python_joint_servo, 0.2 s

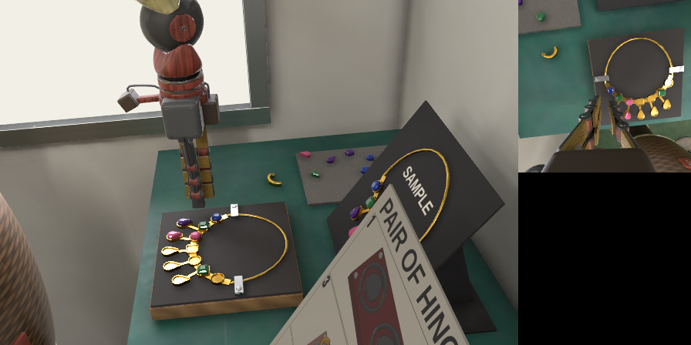R joints -45 13 36 110 0 21 29, 340 309 76, 0 0 -100, 28 -96 0, 15. Torso joints 258. Camera 660 -314 567, -27 79 -55, 96 29 -6
arm.servo_j([-0.785, 0.222, 0.622, 1.923, -0.006, 0.372, 0.505])
arm.gripper.move(0.015)
torso.move(0.258)

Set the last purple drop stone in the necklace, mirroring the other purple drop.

arm.servo_j([-0.804, 0.323, 0.574, 1.783, -0.004, 0.460, 0.366])
arm.gripper.move(0.022)
